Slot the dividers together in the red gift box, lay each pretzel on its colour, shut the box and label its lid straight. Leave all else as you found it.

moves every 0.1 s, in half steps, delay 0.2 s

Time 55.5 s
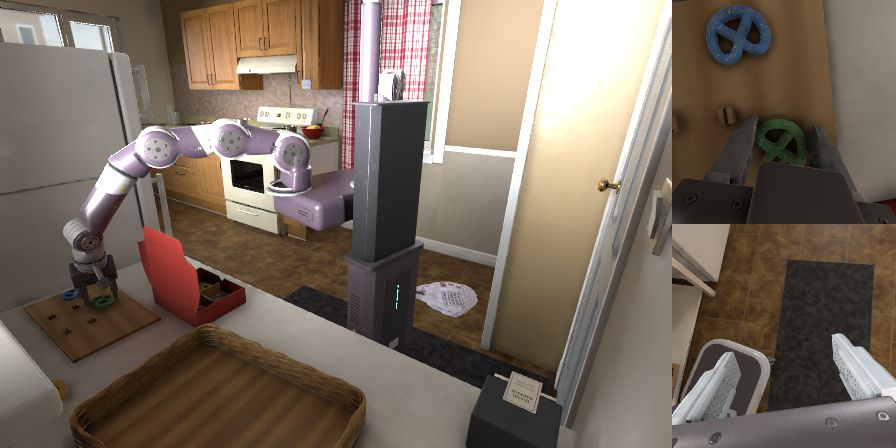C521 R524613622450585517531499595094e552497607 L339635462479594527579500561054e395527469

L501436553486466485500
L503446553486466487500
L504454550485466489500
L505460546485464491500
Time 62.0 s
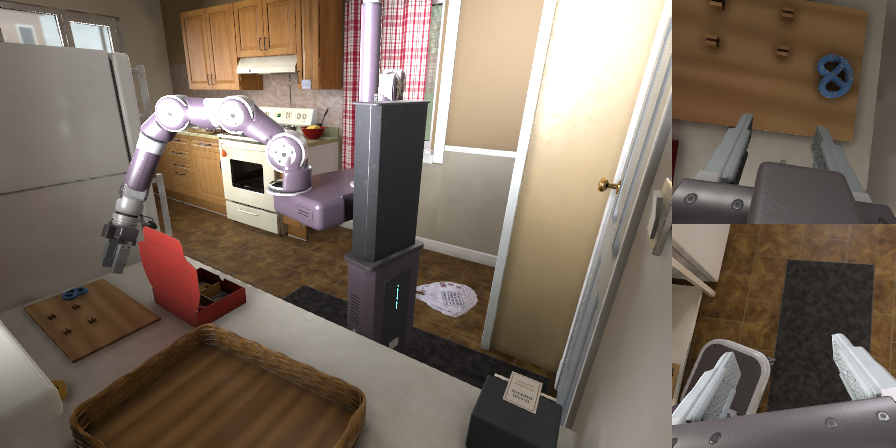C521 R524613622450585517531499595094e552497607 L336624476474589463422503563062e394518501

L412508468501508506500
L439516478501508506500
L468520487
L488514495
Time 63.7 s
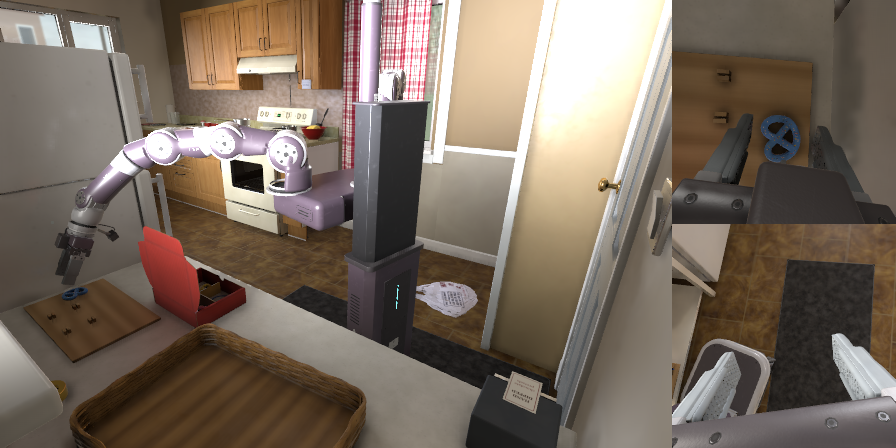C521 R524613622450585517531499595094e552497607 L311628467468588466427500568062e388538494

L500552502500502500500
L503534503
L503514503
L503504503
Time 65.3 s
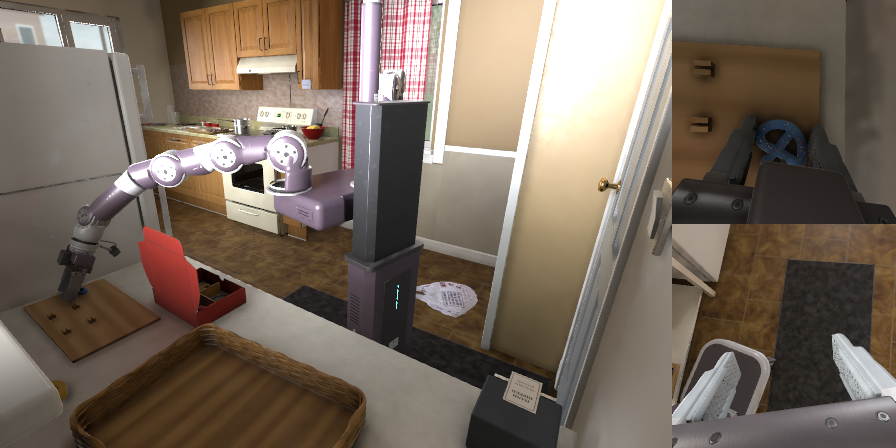C521 R525613622450585517531499595094e552497607 L310640467467588466428500570054e388552494

L503490503
L504474507502502500500
L513456530508506500500
L528448555515510501500
L546452577518512500500
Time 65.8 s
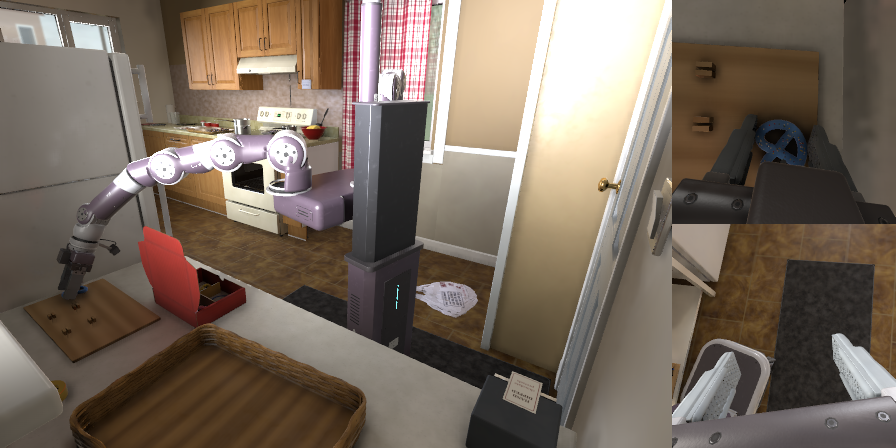C521 R524613622450585517531499595094e552497607 L310637468467589468429499570054e388544494

L561462590522514499500
L577474588523514501500
L590480575521512501500
L604488555519510502500
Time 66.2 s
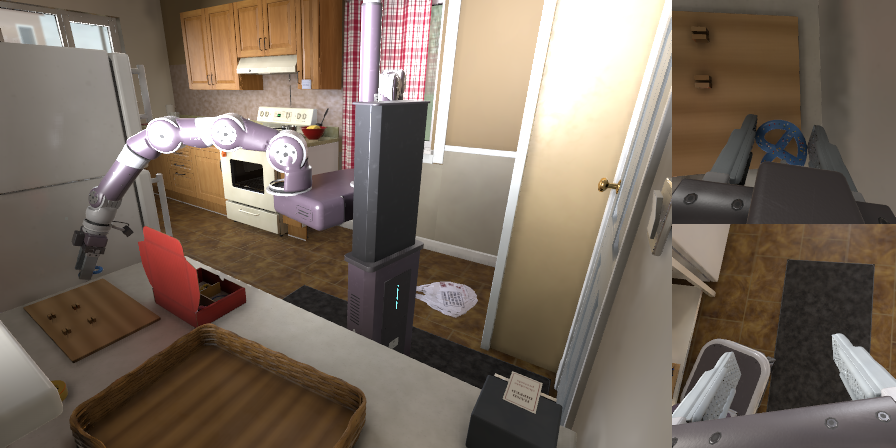C521 R524613623450585517531499595094e552497607 L320627483464592483436489576054e391522498

L611490534517508502500
L615494515515504502500
L616498504511502503500
L615500492507498502500
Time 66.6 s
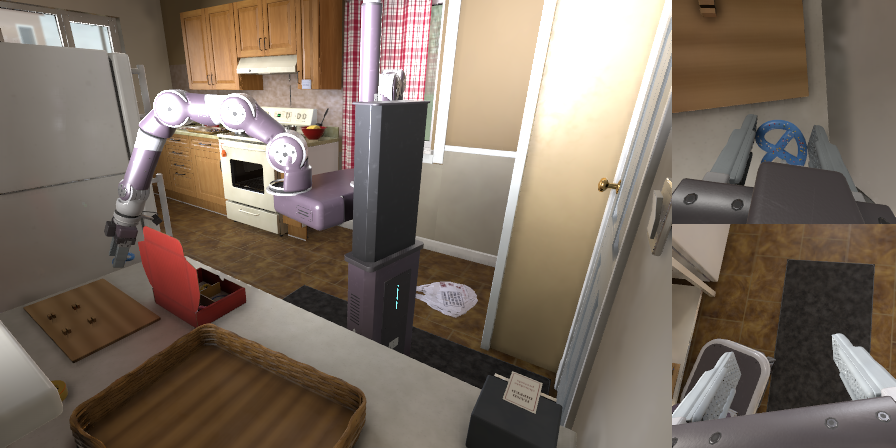C521 R524613622450585517531499595094e552497607 L337624491462592496441478578054e398512497

L614500486504494501500
L613500481502490500500
L612500477500488498500
L611500473497484497500
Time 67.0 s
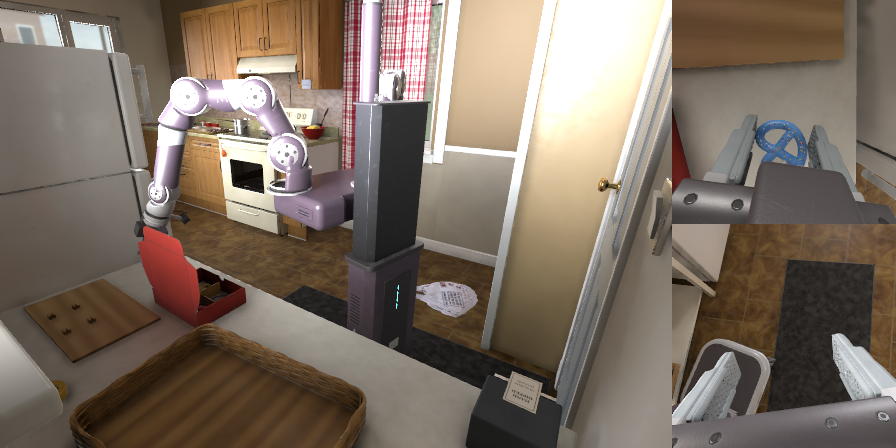C521 R525613622450585517531499595094e552497607 L360622489459591502441472576054e410505494

L610500471495480497500
L609500465489478497500
L609502457484478494500
L605504449480478493500
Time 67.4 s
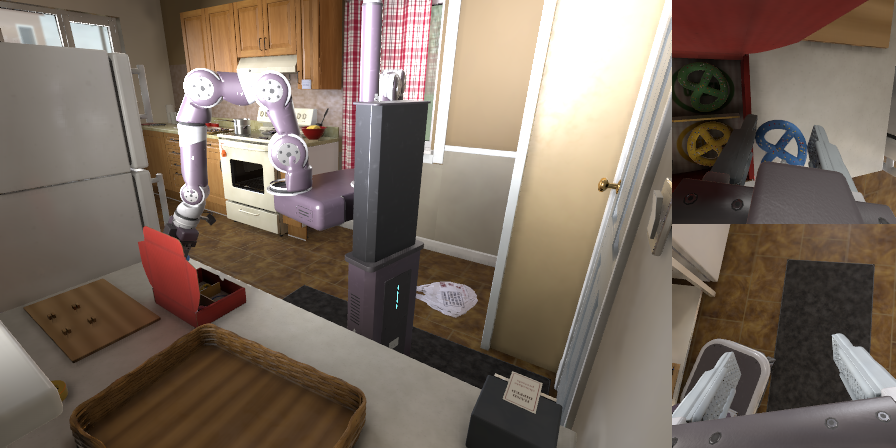C521 R524613622450585517531499595094e552497607 L383622483460591496433473569054e420500491

Re500492490 L601508442475480492500e551510479
L596514439473484490500
L586518440472488488500
L561520454475492490500
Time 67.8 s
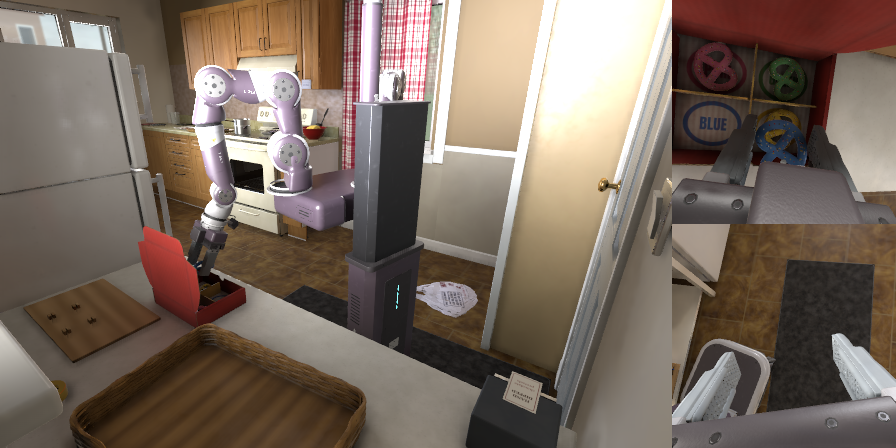C521 R524613622450585517531499595094e552496607 L405622472465591479422484561054e428500488

L535524473482496492500
L516516490
L506506501495498497500
hold
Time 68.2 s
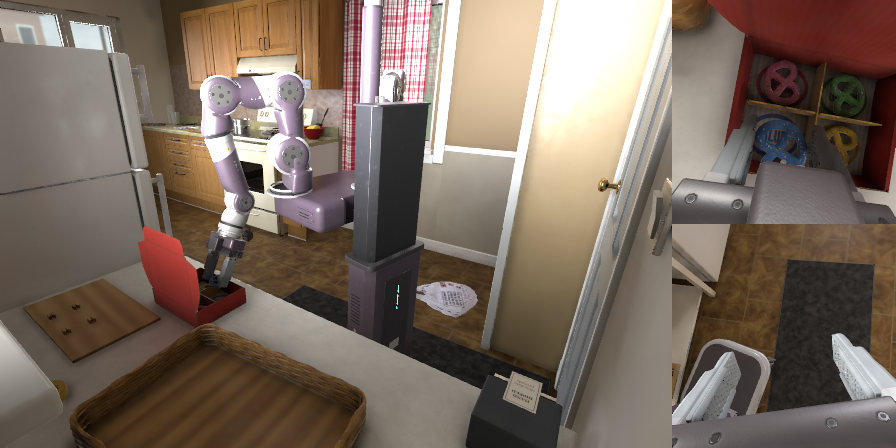C521 R524613622450585517531499595094e552496607 L418626462472589463418498558054e428506484

hold
hold
hold
L497502505
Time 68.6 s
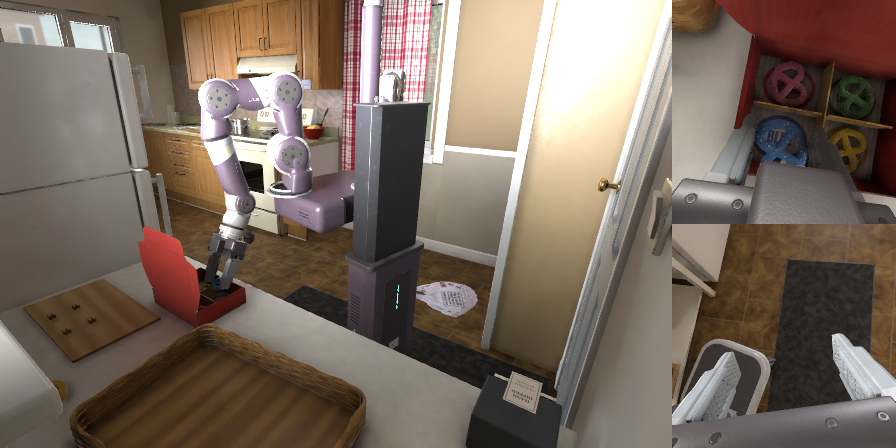C521 R524613622450585517531499595094e552496608 L419627462473588461418501557054e428507485

L496502507
L496500507
hold
hold
hold
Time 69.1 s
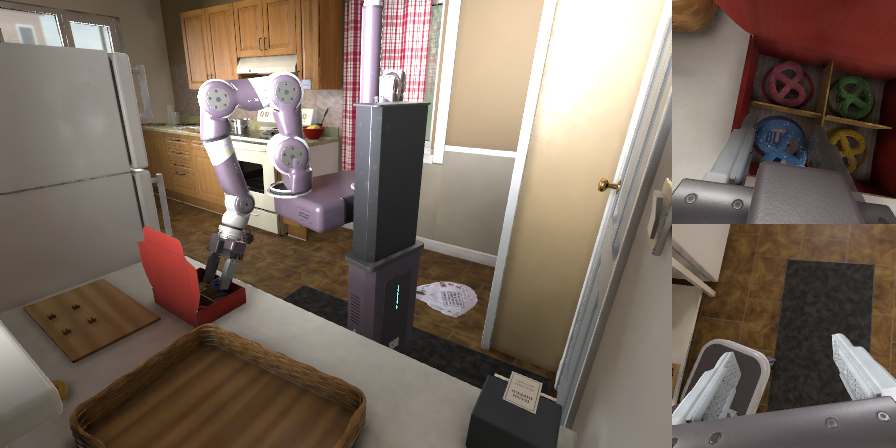C521 R524613622450585517531499595094e552496608 L419627462474588461418501557054e427507485

L499514502500502500500
L498528499502504500500
L498548499
L499560502
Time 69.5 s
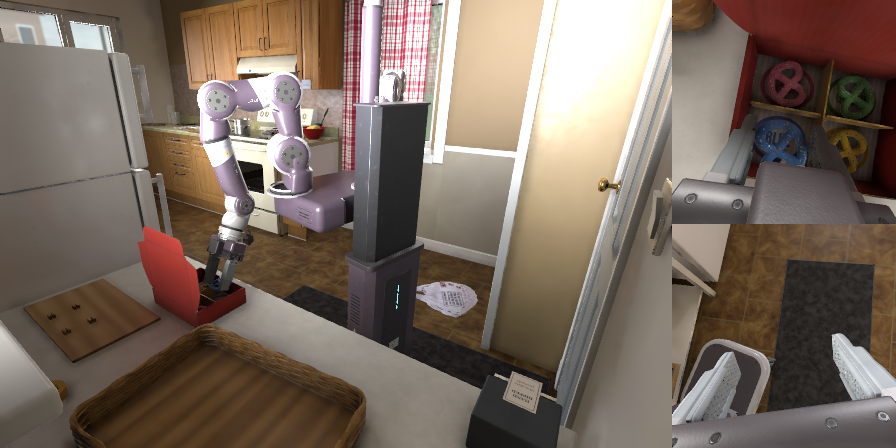C521 R525613622450585517531499595094e552496607 L419629462473588461419501558054e427508485

L499552504e474560469
Re500492490 L499534506500500500506e484540475
L501516506
hold
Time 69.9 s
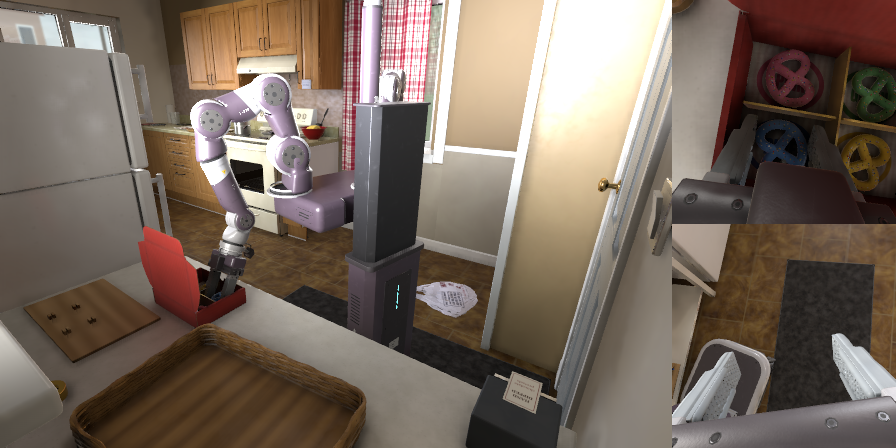C521 R524613622450585517531499595094e552496608 L419639461473589462419500559054e423519481

L501500504
hold
hold
hold
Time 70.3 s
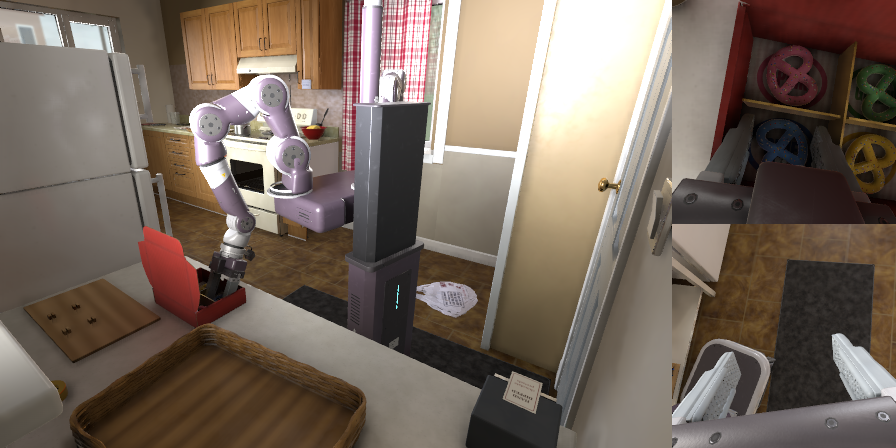C521 R525613622450585517531499595094e552496608 L419640461473589462419500559060e422521481

R501498504e500488484 L499496504e502500483
R501486504e500476482 L499482504e502486485
R501468504e497460480 L499466504e507468486
R501460504e498452482 L499460504e509462485
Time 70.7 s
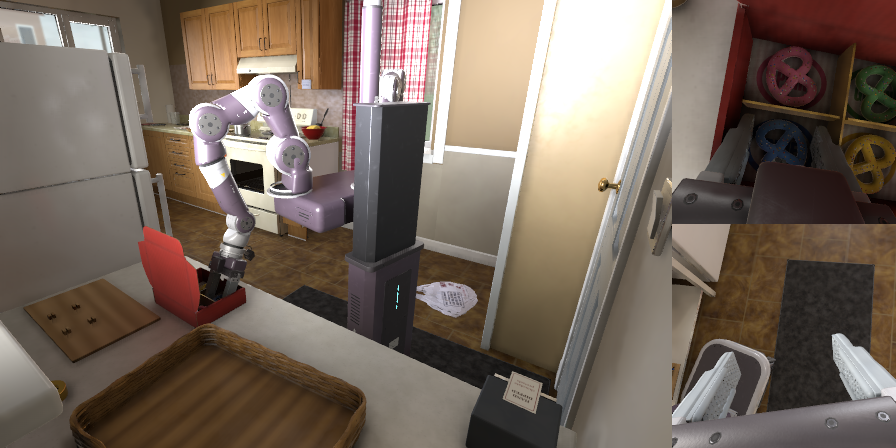C521 R524612622450585517531499595094e552496608 L419640461473589462419500559060e422521481

R501464504e499456486 L499464504e506466484
R501470504e499460488 L499466504e504468484
R501470504e499460488 L499468504e504470484
R501468504e499458488 L499466504e504468484
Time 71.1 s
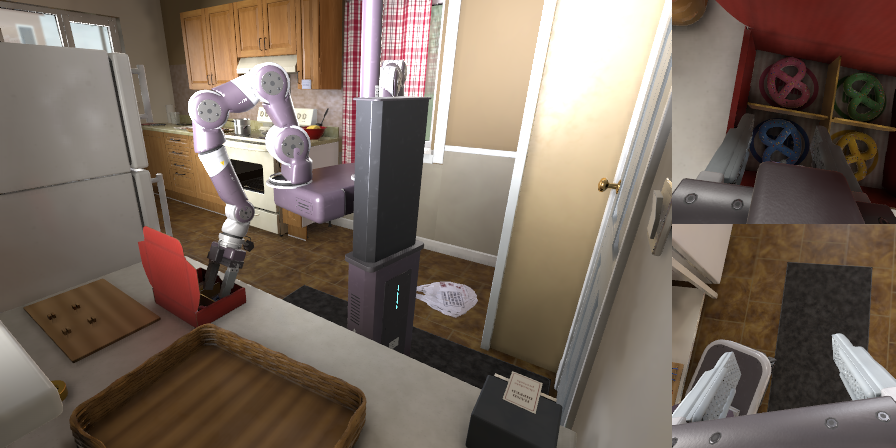C521 R524604622450585517531499595094e552489607 L419632461473589462419500559060e422513481

R501468504e499458488 L499466504e504470483
R501478504e502468493 L499476504e500480482
hold
hold
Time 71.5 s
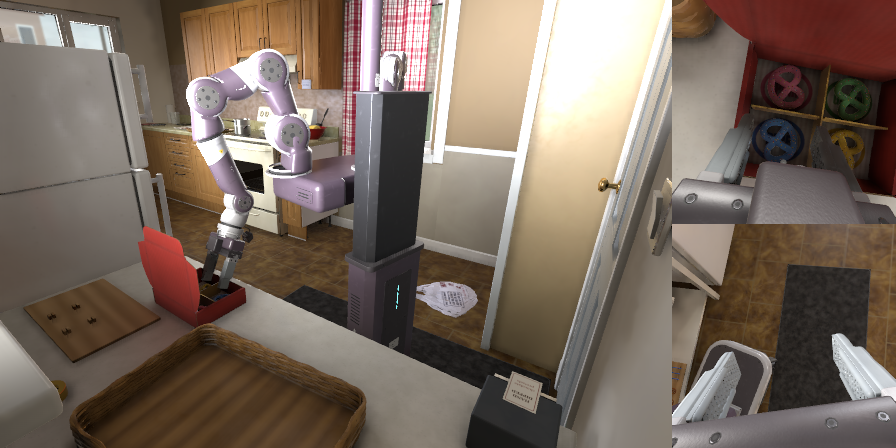C521 R524597622450585517531499595094e552480607 L419624461473589462419500559060e422505481

hold
hold
hold
R499502504500496498500 L495498514500506500500
R496500507501488494500 L489496523501512498500
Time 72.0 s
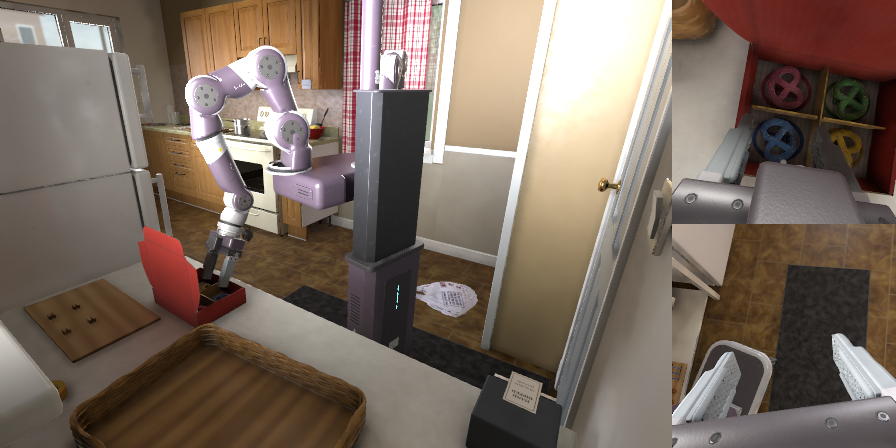C521 R524597622450585517531499595094e552480608 L419624461473589462419500559060e421505481

R490500511503480489500 L481494540505522495500
R488500511505472486500 L472492552507530494500
R486498512503466487500 L467490560507536494500
R484498512502464485500 L468490563507538494500
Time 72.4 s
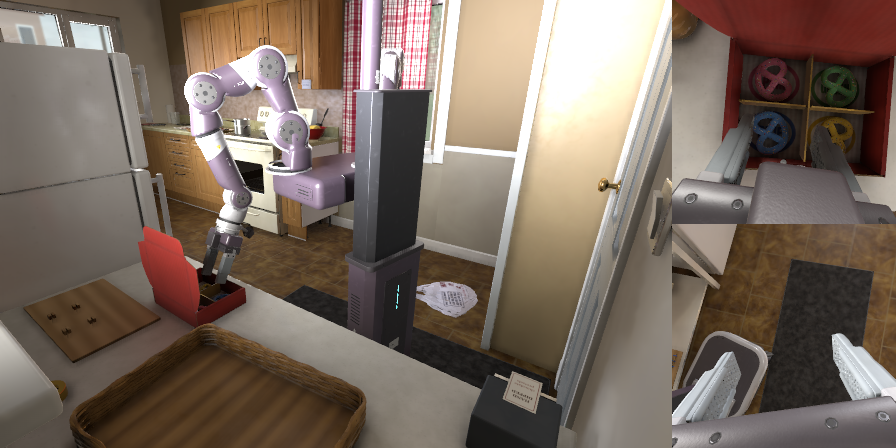C521 R523596623453587514521496598094e549479608 L416623466471590467426501568060e421503483

R485498514502462485500 L471490565509540494500
R483498514505462486500 L473492564509540494500
R483496514505462488500 L475492564507540496500
R483496514503462489500 L476492563507540496497
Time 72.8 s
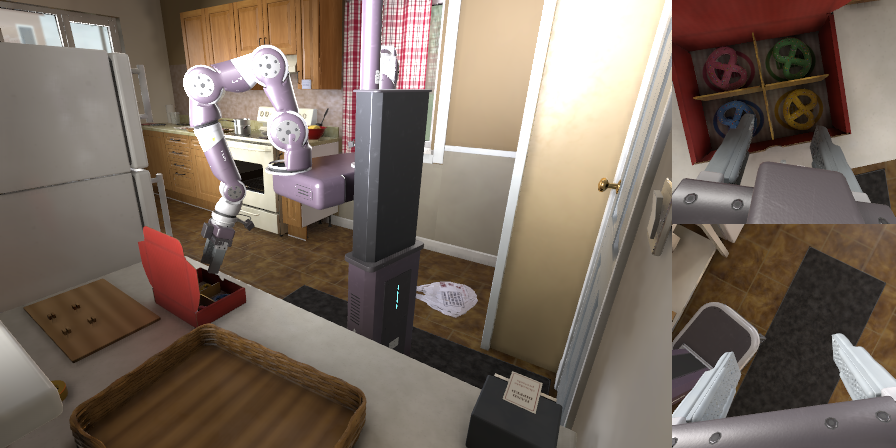C521 R519596625461592503490492599094e541476611 L409621480468593482450499587060e419498492

R481496515503462489500 L481494564506540499500
R479496515504462491500 L483494564506540499497
R477496516506462490500 L487496565506540499500
R477496516506462492497 L491496564506542499497
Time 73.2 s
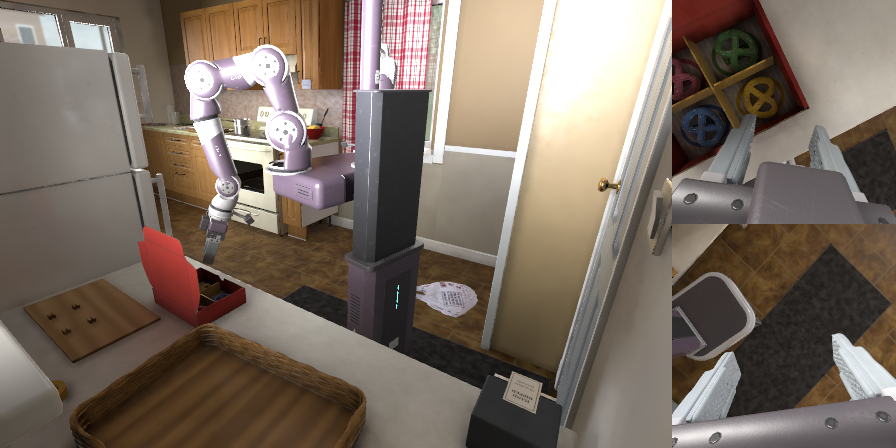C521 R515595627468595498466491594094e536475613 L405620491466594493473497596054e419496496

R475496516508462492500 L493496564506542499500
R474494519508462492496 L495496563506540499497
R471494517511462493500 L497496565506540499500
R470494520513462493496 L501496564504540499497
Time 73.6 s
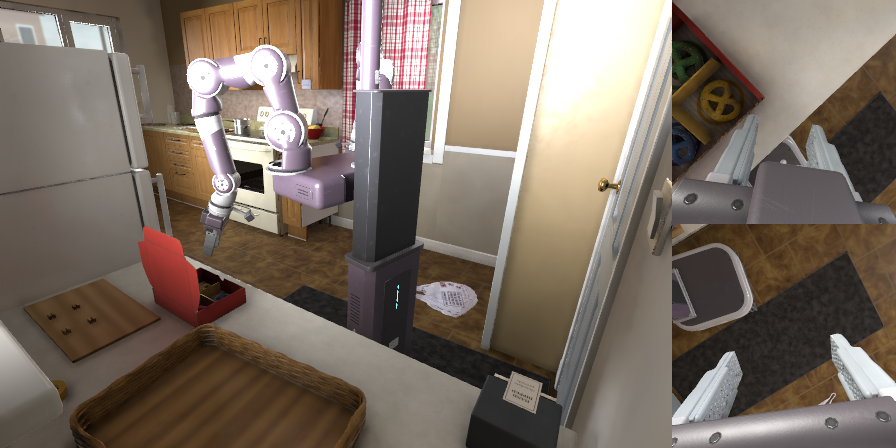C521 R509593629476597495438489578087e528473615 L403619504468594508505493600048e418495503

R470496520515464492500 L503496563504540501500
R468496520517464494497 L503496563504540501500
R465494519517464494500 L506496565504542501500
R464492521517466494496 L508494564504542501497
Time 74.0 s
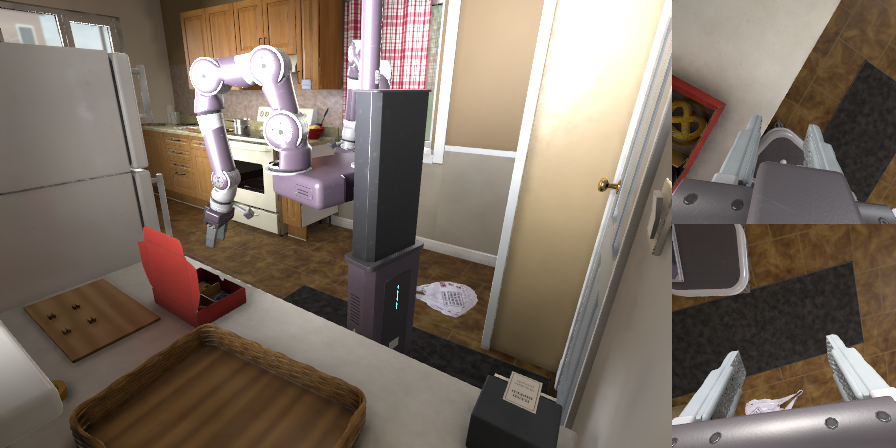C521 R503592632483598499419486557080e521472613 L404618517472594519533491594045e419494508

R464494521519466493500 L509494564504540501500
R462494522521466493496 L510494566504540501497
R462492522521466495500 L510492566505540503500
R460492522519468495496 L510490566505542503497
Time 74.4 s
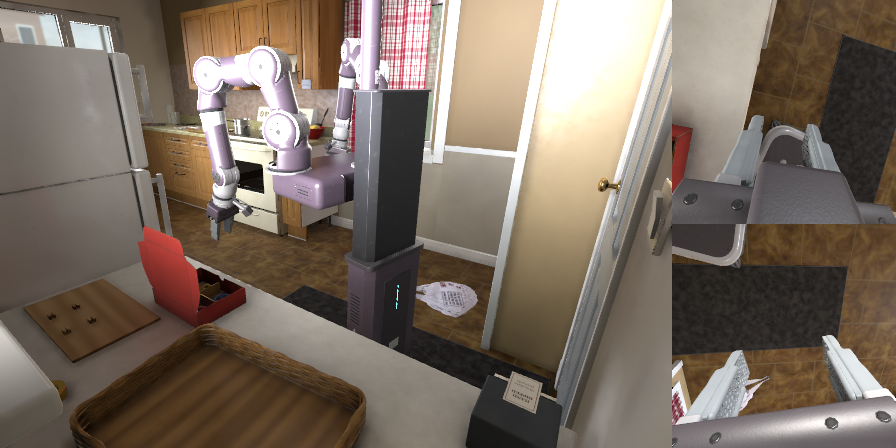C521 R497591635486599508408485536072e517471611 L405616527477593528556489582039e419493513

R460492522519468495500 L512488567502542501500
R460494522521466495497 L513486569502540501497
R460492522522466497500 L511484569503540503500
R460492520520466497496 L511482569503540503500
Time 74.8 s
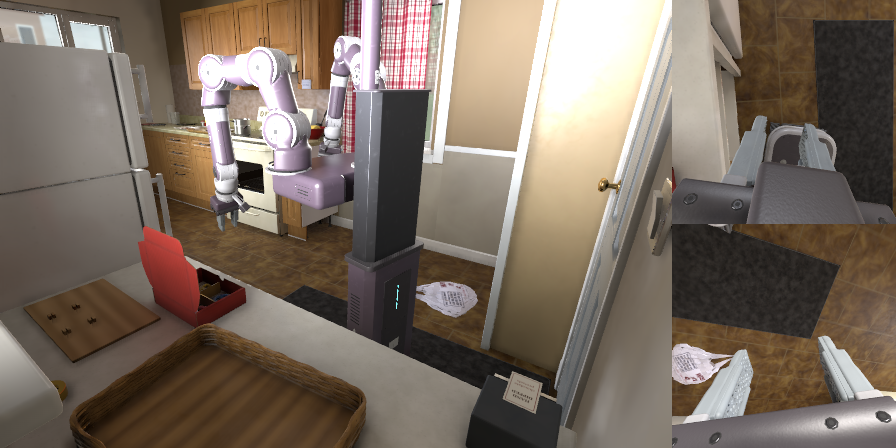C521 R488589639487597519402485510065e511470609 L407614540485592535577489562033e420491520

R460492520518464498500 L511480569503540503500
R462492520518464500496 L511476571503542503497
R462492520517464502500 L512474573503542503500
R462490522516464504496 L510472576503540503497
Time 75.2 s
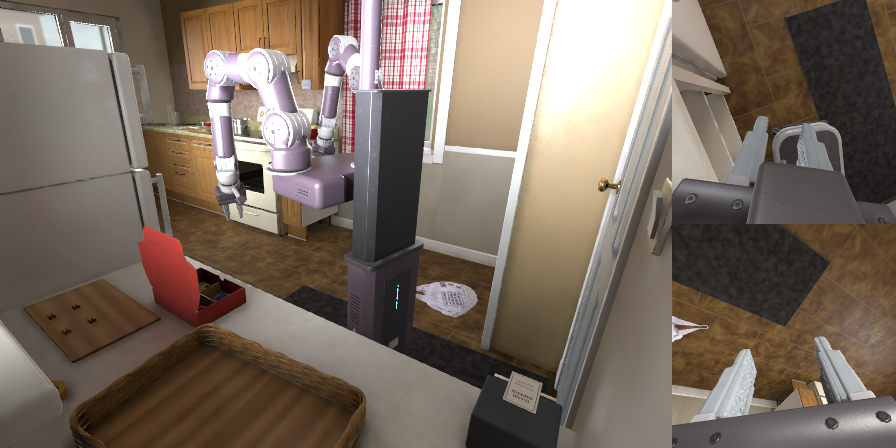C521 R480586642483594530402488483057e506469607 L409610554493592540592490538030e421488528

R464490521514464505500 L509468578501540504500
R464490521514462507496 L507466579501540504500
R466490521514462507500 L505464579501540504500
R467488518512462507497 L506462581501540504500
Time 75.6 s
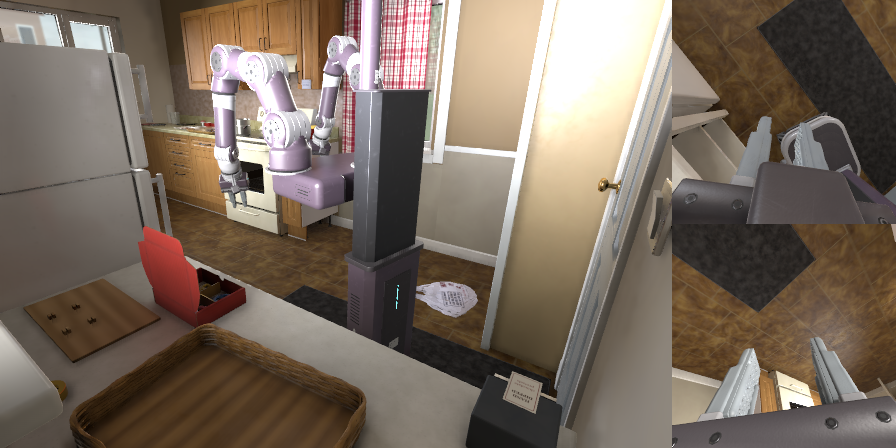C521 R472584646473590535410489457049e505470606 L411603569503591541599493509027e423484536

R469488518513462509500 L506458583501540504500
R469488518513462509496 L504456583503540503500
R471488517513462509500 L502454584503540503500
R473488517511462510496 L505452585503540503500
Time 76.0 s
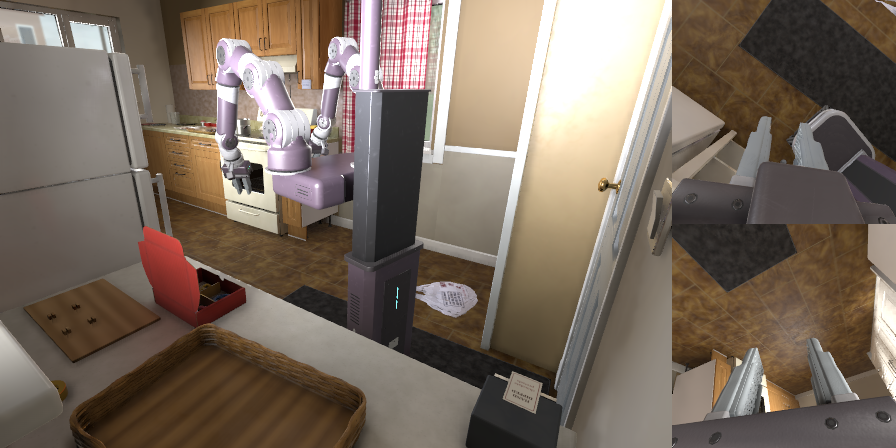C521 R465581649458584534426490433042e506471608 L413595585512591539598495481027e425479544

R475490516510462508500 L505450585502540501500
R477490516512462507496 L503450586502540501500
R477492516512462507500 L502454582502538501500
R481492515512462505495 L504458575504536501500
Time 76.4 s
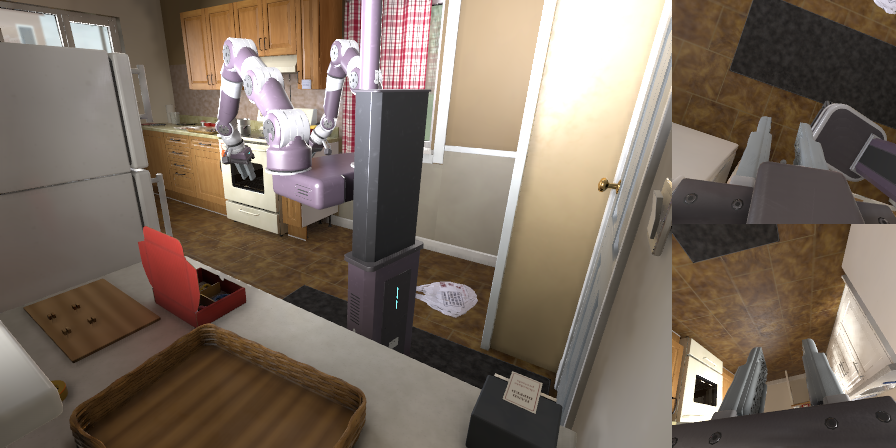C521 R459579651445579527447493415034e508472611 L413585602521591535589498454027e428478549

R485494514513462501500 L504468559504528501500
R488496511512462497497 L502478541504518501500
R492498510511462495500 L499490521
R496500507509462494500 L500498508500502500500
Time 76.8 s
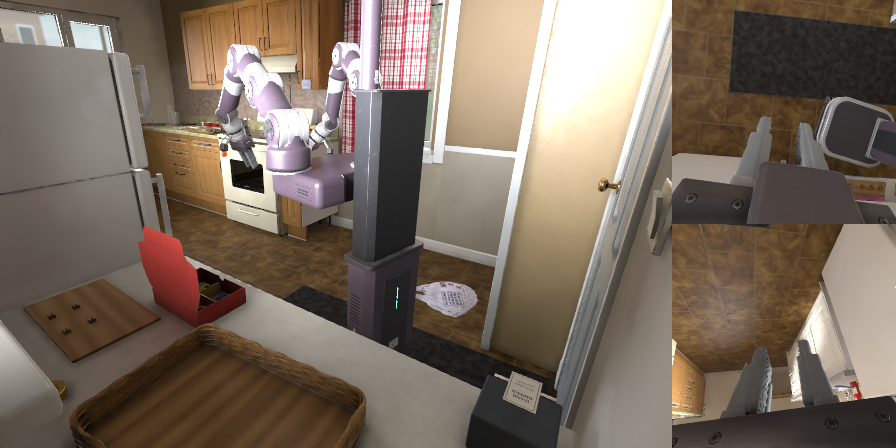C521 R455577653437576517476502403026e509474616 L414576615528591531575500434027e429482554

R499502506508462490500
R502504508507462488500
R503506505505462486500 L499504504
R507508504502464485500
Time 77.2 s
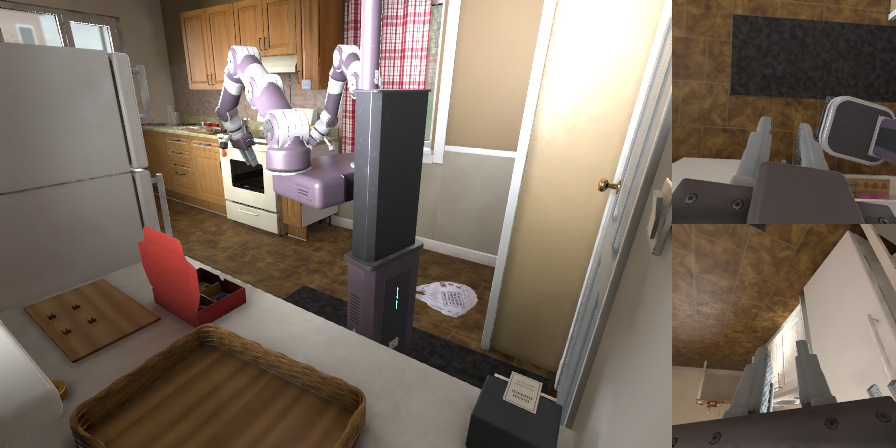C521 R455576654439579504504509400026e510476618 L414576616528591531574500433027e429483555

R509508502502464485500
R509508502502464485500
R511510501500462484500
R513510501498462484500
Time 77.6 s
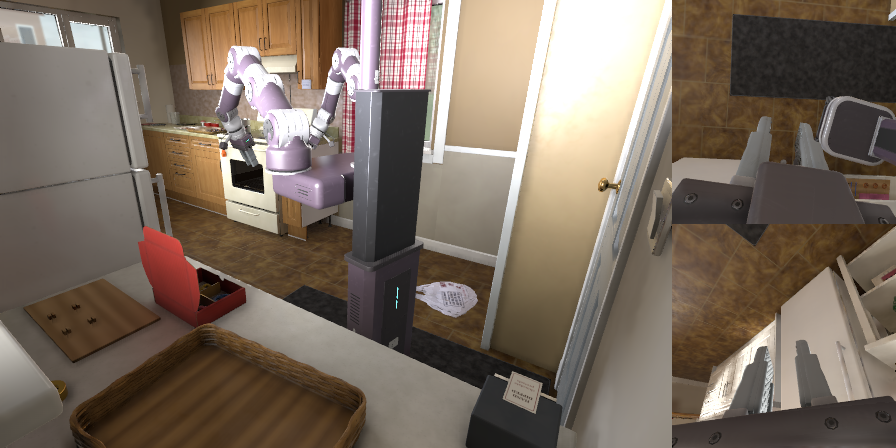C521 R456577654447585493528509404026e509478620 L414576616528591531574500433027e429483555

R513510501496464484500
R511508501495468487500
R509508502496476491500
R507506502497484495500
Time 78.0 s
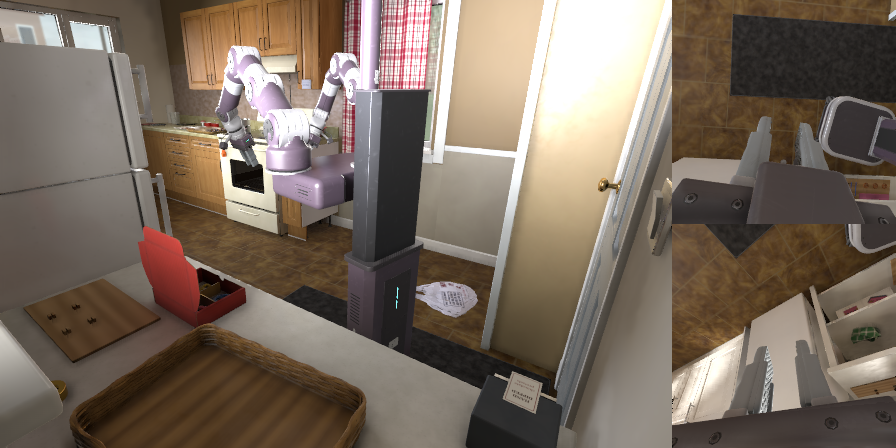C521 R459579653462590478555503417026e506483623 L414576616528591531574500433027e429483555

R503504503499492496500
hold
hold
hold
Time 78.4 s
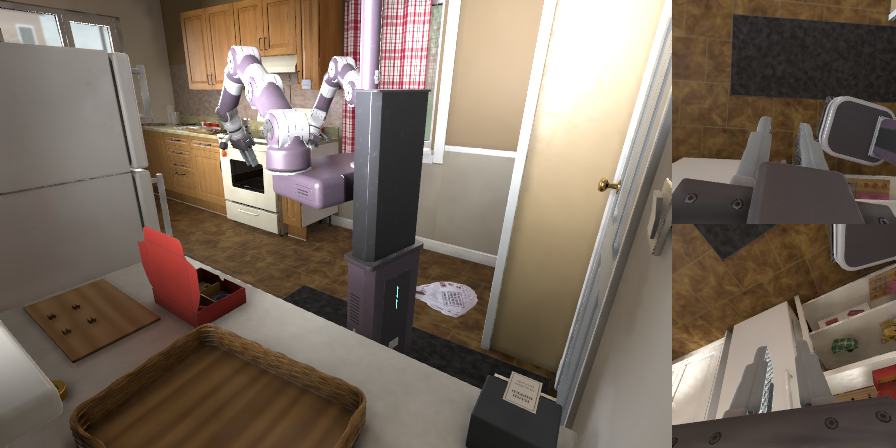C521 R460579653467591475561500421026e506485623 L414576616528591531574500433027e429483555

hold
R499504504
R499506506
L501502504
R499504506
hold
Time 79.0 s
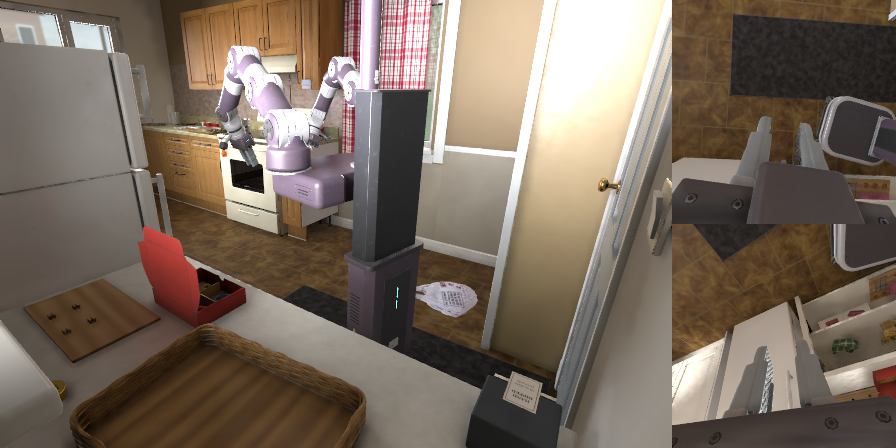C521 R460580653467591475561500421026e505485624 L414576616528591531574500433027e429483555

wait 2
B500499504
B499497511
B498495520
B498493527
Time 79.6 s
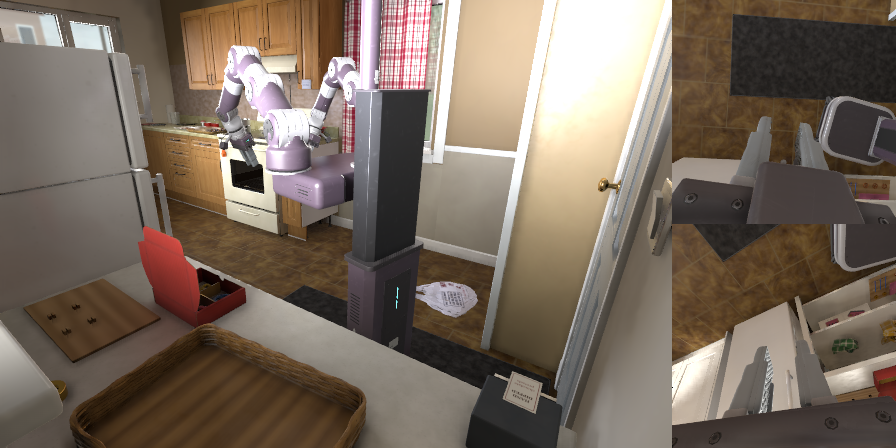C521 R459580653467591475561500421026e505485624 L414576616528591531575500433027e429483554

L501502504 B498491535
B497489542
B496488549
B496487555
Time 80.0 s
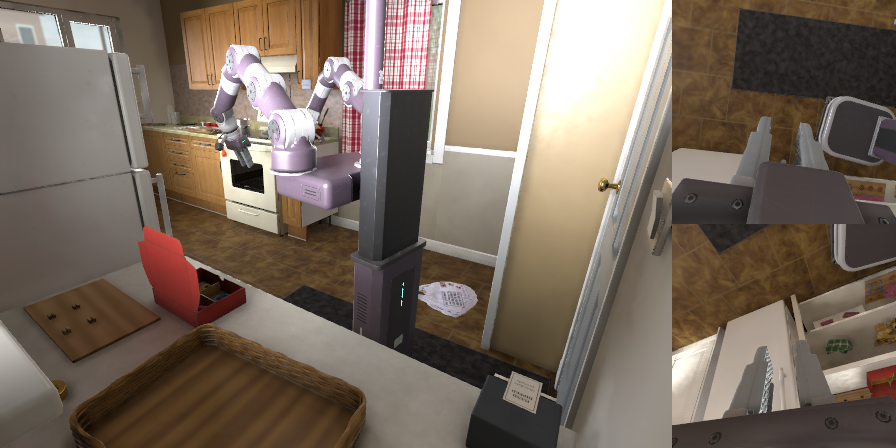C521 R452579650469591472567500426026e500485624 L409576609526591534579500439027e430483549

B496485561
B496483567
B496481574
B496480579
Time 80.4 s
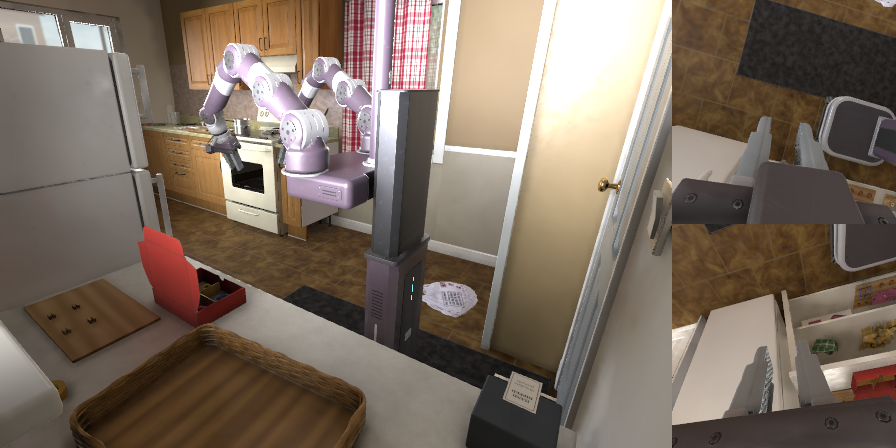C521 R437580642473591468578500437026e489485623 L401576595521591537588500452027e431482539

B495481580
B494481581
B495481584
B496481587
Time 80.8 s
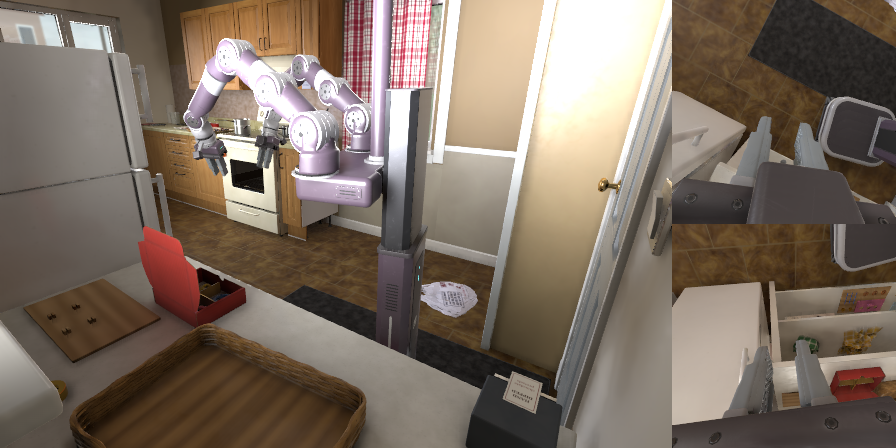C521 R417580626482591462591500458026e473482619 L394576571510591541597500475027e441479522

B496481588
B496481588
B496480588
B496480586
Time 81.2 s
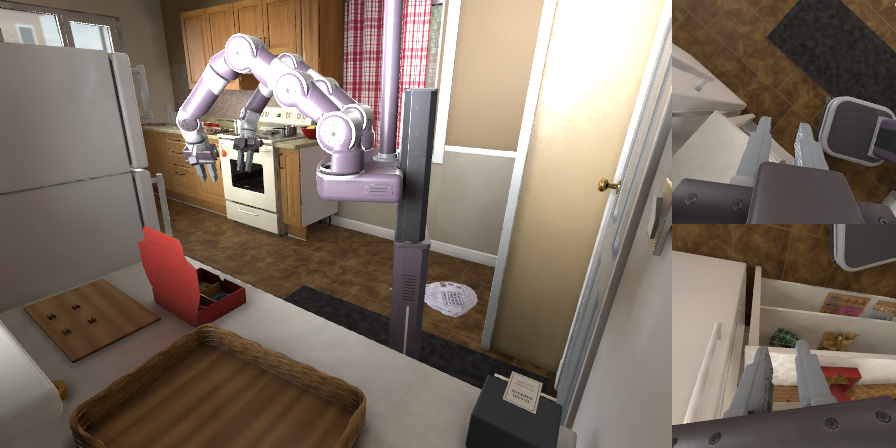C521 R402580606491591459598500479026e461482612 L392576547502591542600499497027e448479511

B495480583
B495481580
B495482577
B496483573
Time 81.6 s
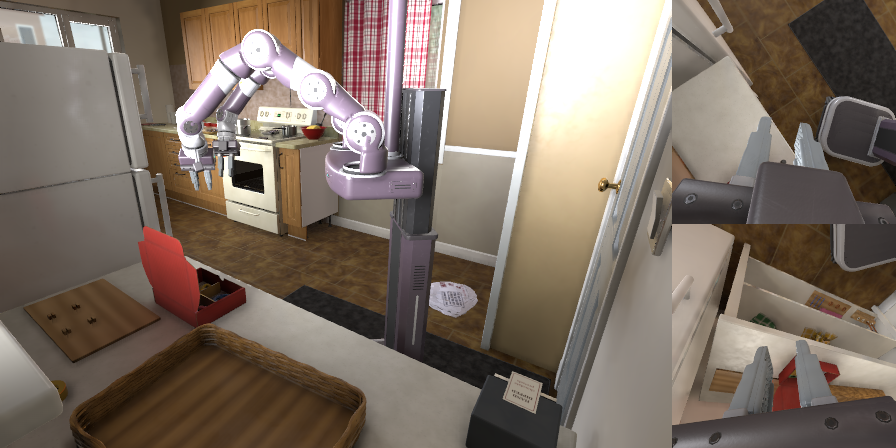C521 R393580580501591458600500504026e447482601 L397576521491591541598500522027e460478499

B496484568
B496485562
B496485557
B495486551
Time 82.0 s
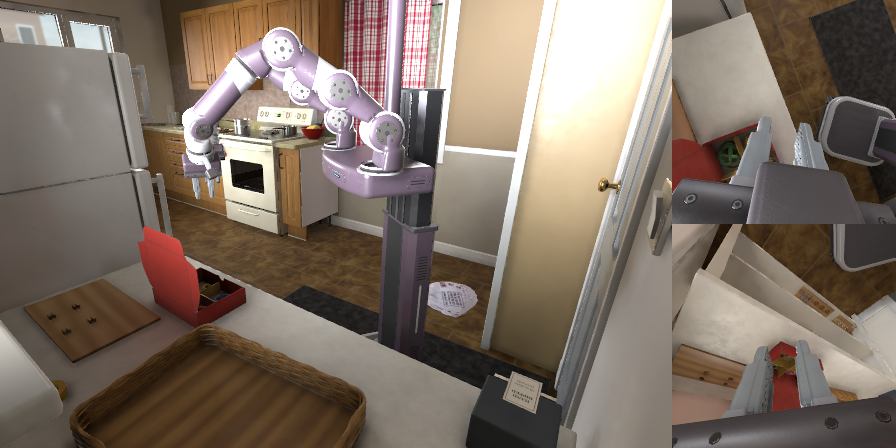C521 R388580555511591460596500527026e437481586 L406576498482591538590500544027e475478491

R530486495499498502500 B496489543
B497493535
L509500502 B498494528
R498506500 B499496520
